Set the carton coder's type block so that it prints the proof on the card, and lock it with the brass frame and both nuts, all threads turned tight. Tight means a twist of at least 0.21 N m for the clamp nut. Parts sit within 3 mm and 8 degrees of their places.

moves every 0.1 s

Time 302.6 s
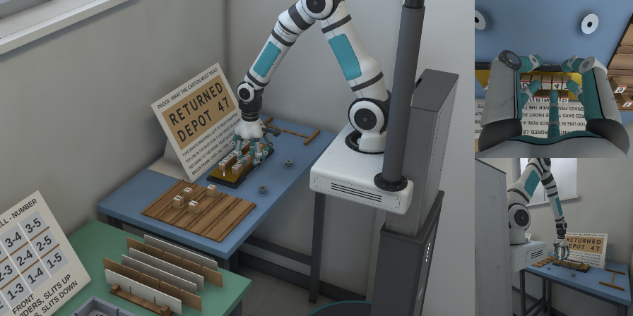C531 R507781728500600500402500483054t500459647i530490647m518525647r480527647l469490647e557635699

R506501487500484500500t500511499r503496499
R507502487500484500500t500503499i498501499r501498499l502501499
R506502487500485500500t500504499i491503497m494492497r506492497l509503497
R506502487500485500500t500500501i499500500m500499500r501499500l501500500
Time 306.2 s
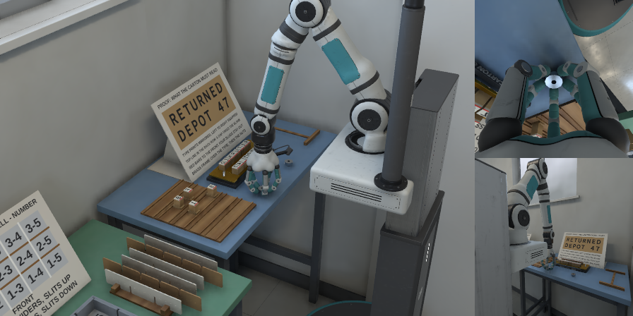C531 R516798706500600500453500412030t500477646i521493647m513518647r487519647l479493647e548639694

Rt500504500i494502500m497496500r503496500l505501500
Rt500505500i499500499m497496500r503496500l501500500
Rt500501500i496501498m499498499r501498499l503501499
Rt500504497i491503495m496495496r504494496l508502496
Rt500507496i486504494m493491494r507491494l513504494
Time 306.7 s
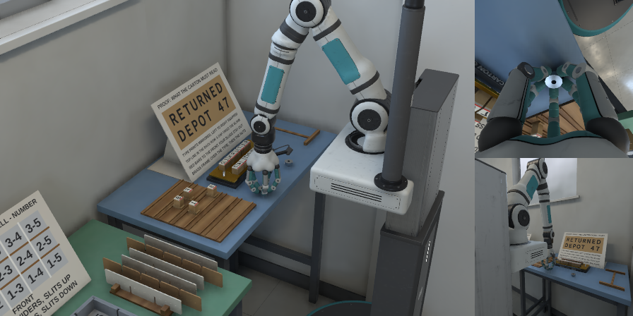C531 R516798706500600500453500412025t500479647i520494647m512516647r488517647l480494647e548639694

Ri487504493m493491494r507491494l513504493
Ri487504494
Rl512503494
Rm494492495
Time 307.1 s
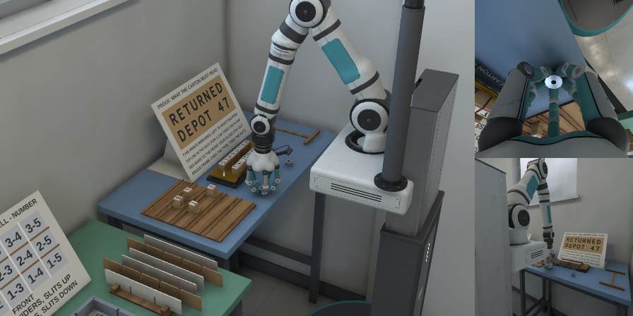C531 R516798706500600500453500412024t500480646i519494647m512516646r488516646l481494647e548639694

hold
hold
R501498501
R501489501500499500500
R498480502500496500500
